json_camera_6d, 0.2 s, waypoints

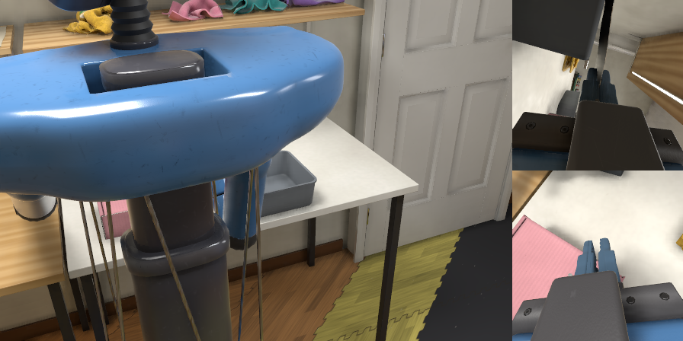R -291 -48 1502, -65 41 64, 48 -44 76, 9. L -509 -61 1629, 76 -31 57, -8 -92 -39, 4. Base. Camera 1584, -3 -88 -48
{"right": {"position": [-0.291, -0.048, 1.502], "rotation": [-0.588, -0.804, -0.091, 0.477, -0.435, 0.764], "gripper": 0.009}, "left": {"position": [-0.509, -0.061, 1.629], "rotation": [-0.646, -0.253, 0.720, -0.076, -0.917, -0.391], "gripper": 0.004}, "base": [0.000, 0.000, 0.000]}

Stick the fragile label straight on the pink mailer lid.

{"right": {"position": [-0.291, -0.048, 1.502], "rotation": [-0.588, -0.804, -0.092, 0.477, -0.435, 0.763], "gripper": 0.009}, "left": {"position": [-0.507, -0.063, 1.625], "rotation": [-0.645, -0.245, 0.724, -0.081, -0.920, -0.383], "gripper": 0.001}, "base": [0.000, 0.000, 0.000]}
